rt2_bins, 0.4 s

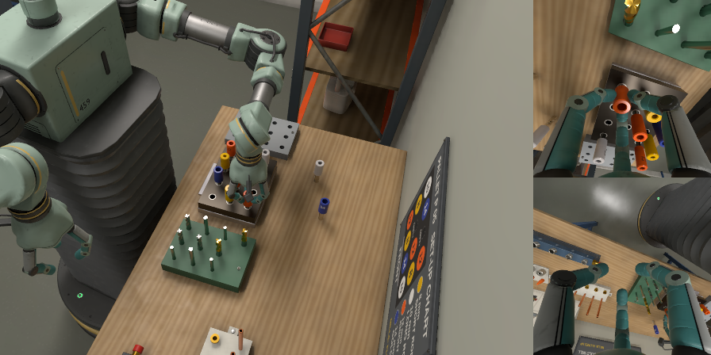R 280 -353 280, 0 0 -100, 0 100 0, 45, tips 0 -31 146, 26 15 146, -26 15 146. L 474 42 95, 0 0 -100, -56 -83 0, 19, tips 0 17 146, 16 -9 146, -15 -8 146. Base. Camera 759 -586 1041, -22 58 -78, 91 41 5

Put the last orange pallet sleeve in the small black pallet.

0 128 128 128 128 128 128 175 128 128 128 128 128 128 128 128 128 131 130 150 128 128 135 216 128 138 132 140 121 134 116 121 135 128 128 128
